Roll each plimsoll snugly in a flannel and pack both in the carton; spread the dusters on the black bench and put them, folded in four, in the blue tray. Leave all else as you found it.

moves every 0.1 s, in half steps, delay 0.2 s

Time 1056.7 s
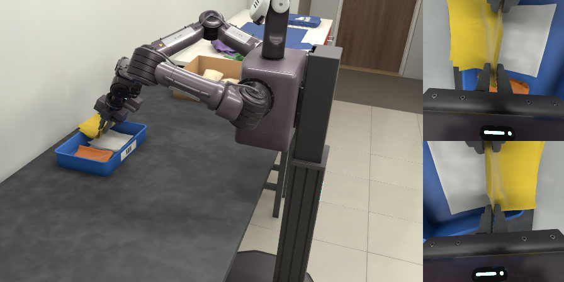C527 R424695664457590503414458527003e512605701 L417695642463590523586543473011e468603561

R535522491 L534522487
R529524492500500498500 L527524491500500498500e498506500
R521524494 L521526492
R518526497 L517526495
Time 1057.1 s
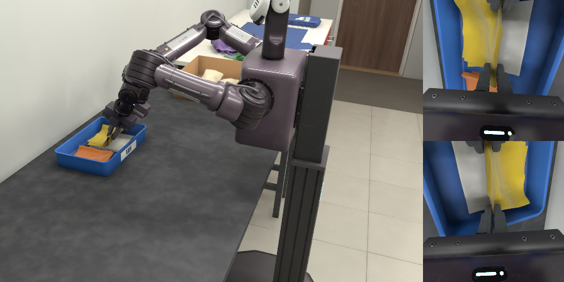C527 R432700662458591502413459528003e514605703 L425700639464591523587541472011e467604558

R512522498 L511520496
R506514499 L506514497
R504506499
L502502498
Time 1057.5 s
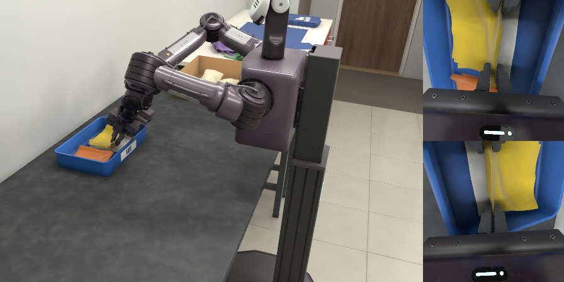C527 R434705661458591502413459528003e513607704 L427704639465591523587541472011e467606558

hold
hold
R502498502500500500514 L502498498500500500513
hold
hold
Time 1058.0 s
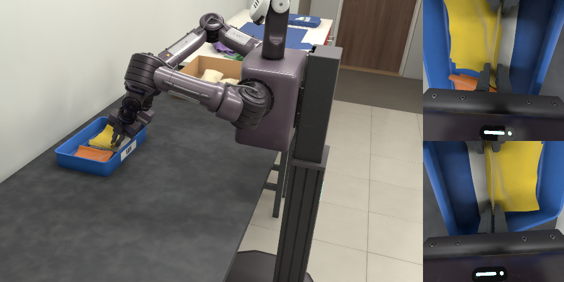C527 R435706661458591502413459528003e513608704 L427706638465591523587541472011e467606558

hold
hold
R502498498
hold
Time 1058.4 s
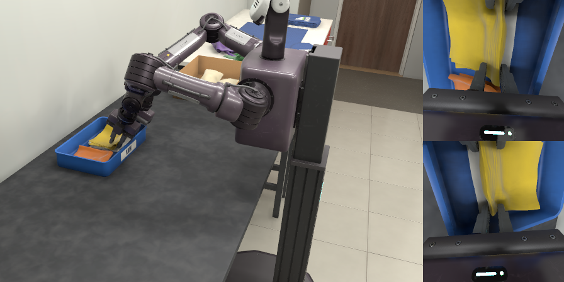C527 R435706661458591502413459528017e513608704 L427706638465591522587541472024e467606558

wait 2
R504496499 L504494499
R506492497500500500504 L506490499
R509484496 L510484498
R511476496500500500506 L511478496
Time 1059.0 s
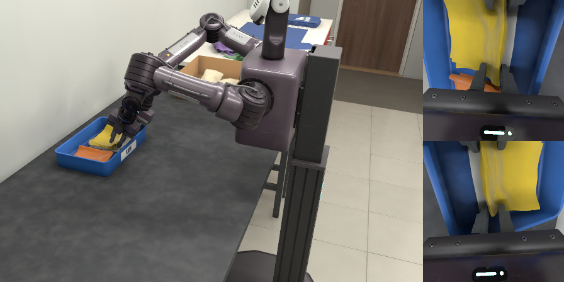C527 R435705661458591502413459528017e513608704 L428705638465591523587541472024e467606558

R513470495 L513472495
R516466497500500500503 L515466495500500500503
R520462496499500496500e510476500 L519460494499500496500
R520454496498500492500 L521456492497500493505
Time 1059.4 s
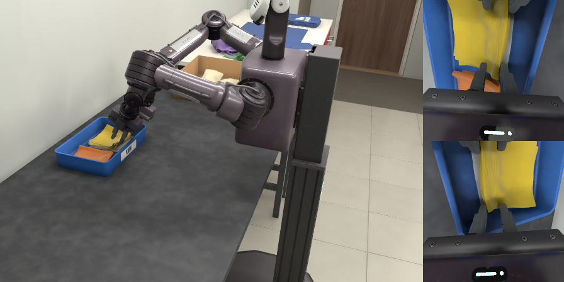C527 R437700660458591502413459528026e515605705 L430700638465591523587541472024e467604556

R524448495498500490500 L520448488497500493500e511472496
R526444499498500490507 L521444484496498491505e515468491
R527446501499500484500 L520446476493498485500
R529452501500502480505 L518452466488498482505
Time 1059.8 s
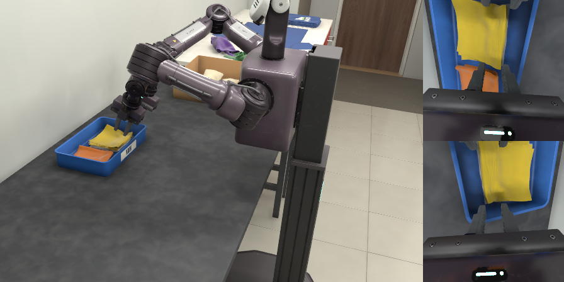C527 R442690660463593501411465528032e518599706 L434690635469593521589536471033e470598554

R527456503500502478500 L511456453486498482500
R527458503500502478500 L507458444486498482500
R523464502501502482500 L507466450489500486500
R516476501500502488500 L505476462494500489500
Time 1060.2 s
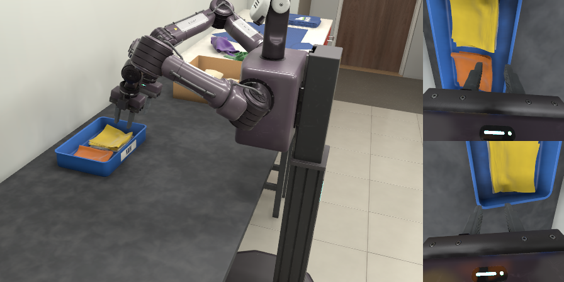C527 R447679660478597501407479529038e520594704 L437679627481597512593522471038e473592550

R509488502499500494500 L502488481
R504496501500500498503 L501496496498500498503
hold
hold
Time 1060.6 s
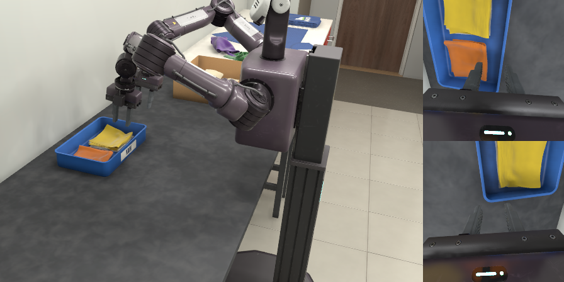C527 R450675661486599500406486530038e520591702 L437675620488599508594514470038e474590547

hold
R502498500500500500503
hold
R502500500
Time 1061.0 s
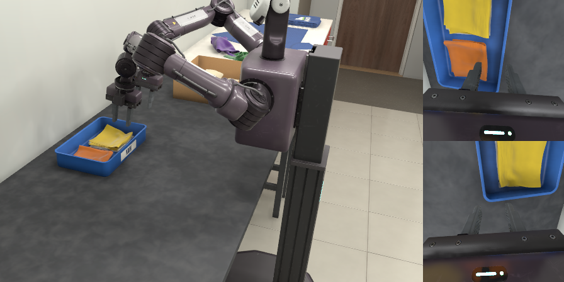C527 R450675661486599501406486530041e520591702 L437675620488599508594514470041e474590548

hold
hold
hold
R523492504502498500506 L518492486500500498506
R547484509502498498517e521486516 L536484475498500498518
